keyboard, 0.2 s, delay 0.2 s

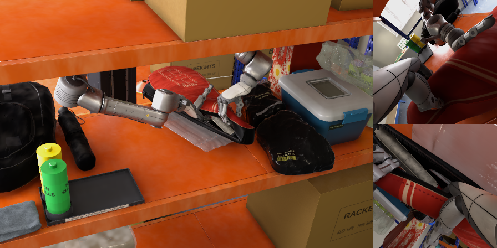R 163 937 1587, 79 -21 58, 27 96 -1, 104, tips 8 -14 131, 18 119 132, 6 115 135, -12 116 131. L 202 924 1441, 4 98 -17, 93 3 38, 24, tips 13 -15 134, 25 -59 136, 7 -52 136, -11 -57 131. Base. Camera 1064, 3 55 83, 100 -5 0

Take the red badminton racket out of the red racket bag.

R> d3 r1 s7 k2 e2 j4 L> x13 thumb 0 1 0 index 0 -1 0 middle 0 -1 0
